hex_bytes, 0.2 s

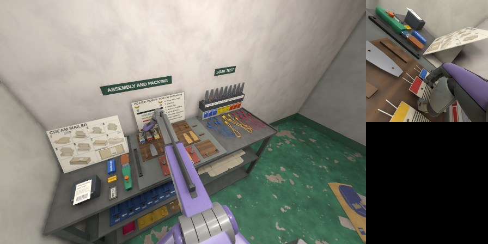R -287 771 772, -3 100 -1, -91 -3 -42, 38, tips 15 21 122, 24 74 122, 7 74 123, -8 30 70, -17 31 62. Base. Camera 1618, 0 62 78, 100 0 0

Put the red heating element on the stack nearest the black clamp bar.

9547AD764800800800BE8800800800800800800800800800800800800800800800800800800
